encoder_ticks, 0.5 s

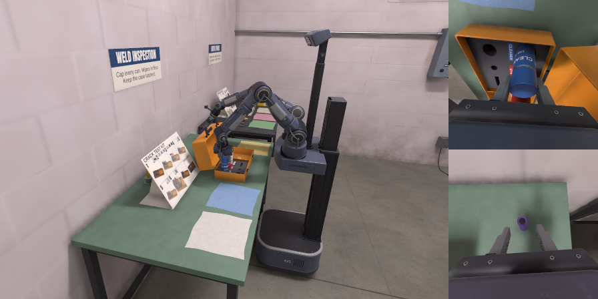R joints -6 66 -30 51 22 32 -24, 768 -255 133, 55 4 -84, 7 -100 0, 50. L joints 8 39 -18 94 19 53 55, 468 273 119, -3 -42 -91, 100 -1 -2, 44. Torso joints 569. Base. Camera 148 1643 804, 21 -89 -40, -97 -24 2
1978,2800,1711,2631,2297,2408,1779,50,2142,2491,1848,3119,2262,2652,2677,44,569,0,0,2048

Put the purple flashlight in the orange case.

1978,2801,1711,2630,2296,2409,1780,50,2141,2493,1846,3116,2260,2656,2680,62,569,0,0,2048
